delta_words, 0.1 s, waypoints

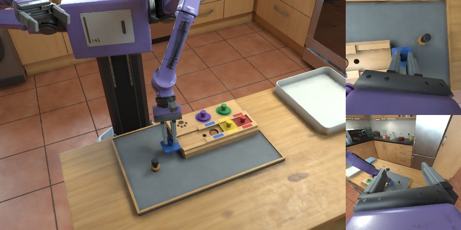R -374 421 881, 74 15 -66, -63 -18 -75, 94. L -44 825 774, 6 87 -50, -99 0 -13, 20. Camera 901, -3 67 74, 100 4 0

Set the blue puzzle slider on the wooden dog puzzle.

R right 1 L right 25 down 1 away 9 ccw 1 close 6
